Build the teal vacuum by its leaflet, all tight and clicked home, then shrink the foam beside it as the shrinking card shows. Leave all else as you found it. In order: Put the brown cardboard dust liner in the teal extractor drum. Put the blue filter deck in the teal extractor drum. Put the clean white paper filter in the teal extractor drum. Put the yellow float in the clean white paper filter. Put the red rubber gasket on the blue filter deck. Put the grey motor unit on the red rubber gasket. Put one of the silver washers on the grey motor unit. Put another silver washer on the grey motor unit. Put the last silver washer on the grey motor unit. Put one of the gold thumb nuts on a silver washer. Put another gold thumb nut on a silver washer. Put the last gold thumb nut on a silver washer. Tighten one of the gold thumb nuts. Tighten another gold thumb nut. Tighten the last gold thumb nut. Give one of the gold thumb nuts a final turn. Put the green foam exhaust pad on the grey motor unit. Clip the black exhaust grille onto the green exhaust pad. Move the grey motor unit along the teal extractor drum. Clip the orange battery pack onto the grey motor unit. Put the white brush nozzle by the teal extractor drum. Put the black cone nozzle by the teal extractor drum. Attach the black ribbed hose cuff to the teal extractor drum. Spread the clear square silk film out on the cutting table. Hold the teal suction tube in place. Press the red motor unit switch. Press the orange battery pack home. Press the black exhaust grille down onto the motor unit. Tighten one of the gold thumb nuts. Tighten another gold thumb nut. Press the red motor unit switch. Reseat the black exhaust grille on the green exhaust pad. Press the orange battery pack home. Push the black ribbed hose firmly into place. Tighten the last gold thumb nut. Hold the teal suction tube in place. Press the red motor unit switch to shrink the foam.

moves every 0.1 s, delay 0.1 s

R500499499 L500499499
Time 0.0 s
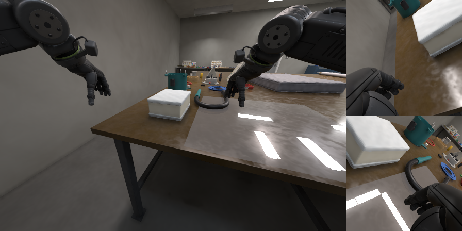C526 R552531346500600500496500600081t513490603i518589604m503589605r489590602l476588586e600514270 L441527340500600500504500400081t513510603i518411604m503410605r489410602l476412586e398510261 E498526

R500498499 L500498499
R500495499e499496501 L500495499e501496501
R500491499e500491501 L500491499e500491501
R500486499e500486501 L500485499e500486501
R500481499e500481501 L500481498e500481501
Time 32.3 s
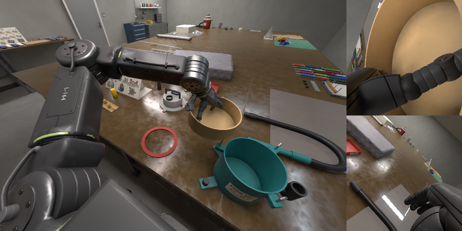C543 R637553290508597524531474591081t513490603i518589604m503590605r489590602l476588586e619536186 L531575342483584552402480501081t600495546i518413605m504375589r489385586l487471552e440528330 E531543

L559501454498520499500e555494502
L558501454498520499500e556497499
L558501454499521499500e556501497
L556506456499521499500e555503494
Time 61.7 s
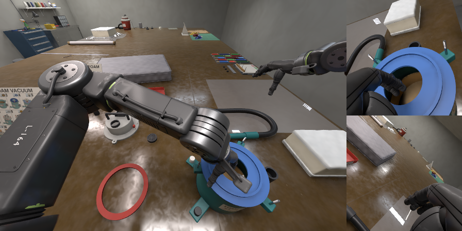C543 R586554352495597525480474595081t513490603i518589604m503590605r489590602l476588586e624536253 L533586280496597474418482445077t512505604i519417605m505415605r491466555l482467549e445534308 E500543

hold
L478489508501495500500t501494500i500507500m500506500
L457479517501490501500t501489500i500512500m500511500
L439474525502486501500t500489500i500506500m500511500
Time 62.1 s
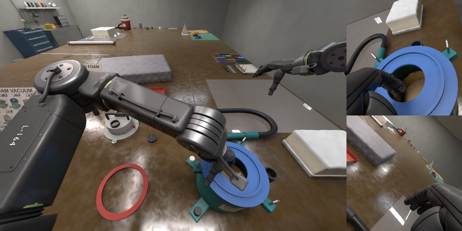C543 R586554352494597525480474595081t513490603i518589604m503590605r489590602l476588586e623536253 L529584282496597475420482443070t513502605i519421605m505419605r491466555l482467550e442533307 E500543

L431477527502485502500t500496500i501506500m500505500e428483477
L428483529502484502500i500502500e426483468
L428487529502484503500t500494500i500506500m500503499e428490463
L428490529502484503500t500498500i500501500m500502500e431501460
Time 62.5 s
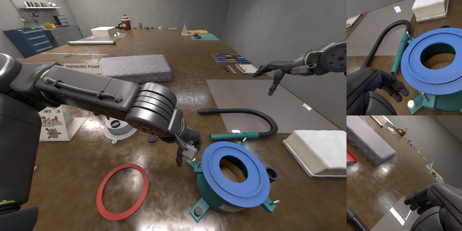C543 R586554352495597525480474595081t513490603i518589604m503590605r489590602l476588586e624536253 L507577292500597476432483429056t513496605i520428605m505427605r491466555l482467550e419528301 E500543

L427492529502484503500t500496500i500503500m500503500e435502454
L426493530502483503500t500500499i500499500m500500501e441504451
L426493530503483503500e447510450
L427493529503483503500t500501500m500499500e455511450
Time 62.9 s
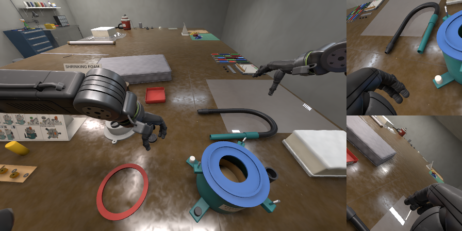C543 R586554352494597525480474595081t513490603i518589604m503590605r489590602l476588586e624536253 L479574304502598479449483415050t513492604i520430605m505429606r491466555l482467550e391530281 E500543

L427493529503483503500e461513451
L427492530502483503500e468515455
L427492530502483503500e473519460
L427493530502484503500e478521465
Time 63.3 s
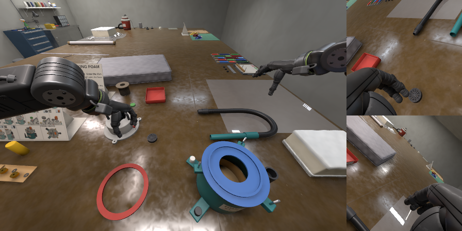C543 R586554352494597525480474595081t513490603i518589604m503590605r489590602l476588586e624536253 L458572313504598482465484408051t513493605i520429605m505429605r491466555l482467550e381533269 E500543

L427493530503484503500e484517470
L426493530503483503500
L426493530503483503500
L427493530503483503500
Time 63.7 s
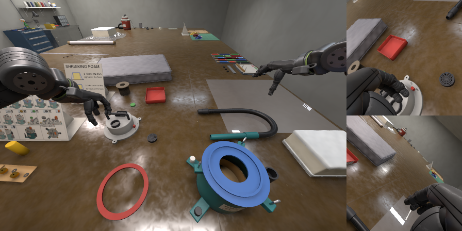C543 R586553352495597525480474595081t513490603i518589604m503590605r489590602l476588586e624536253 L431569325505599486487486402051t513493605i520429605m505429605r491466555l482467550e374541256 E500543

L427493529503483503500
L427494530503483503500
L427494530502483504500
L427493530502483504500
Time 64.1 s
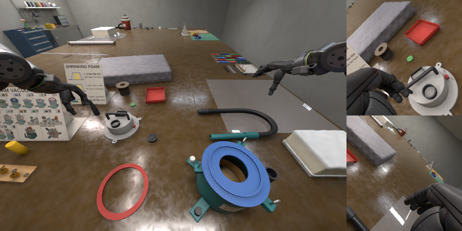C543 R586553352495597525480474595081t513490603i518589604m503590605r489590602l476588586e624536253 L409567335505599489504488401051t513493605i520429605m505429605r491466555l482467550e373543253 E500543

L427493529503483504500e503494508
L427493529503483503500
L427493529503483503500
L428493530503483503500
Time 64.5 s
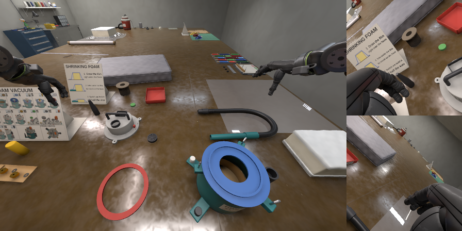C543 R586553352495597525480474595081t513490603i518589604m503590605r489590602l476588586e624536253 L384565345505600491523490403051t513493605i520429605m505429605r491466555l482467550e374542255 E500543

L428493530503483504500
L428493530503483504500
L432493528503483504500
L452495519503488503500
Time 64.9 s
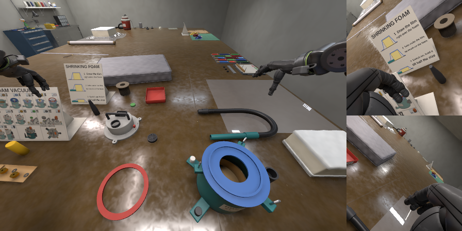C543 R586553352495597525480474595081t513490603i518589604m503590605r489590602l476588586e624536253 L360563356504600494542493409051t513493605i520429605m505429605r491466555l482467550e378539264 E500543

L475497509
hold
L498498499501499502500
hold
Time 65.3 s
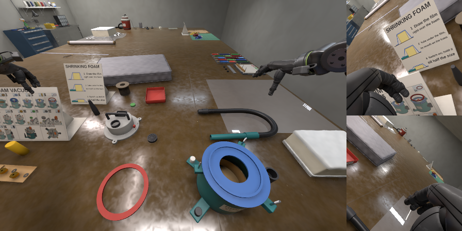C543 R586553352495597525480474595081t513490603i518589604m503590605r489590602l476588586e624536253 L351562360503600497549496413051t513493605i520429605m505429605r491466555l482467550e382537272 E500543

hold
B500502501
B499509505
B498518510
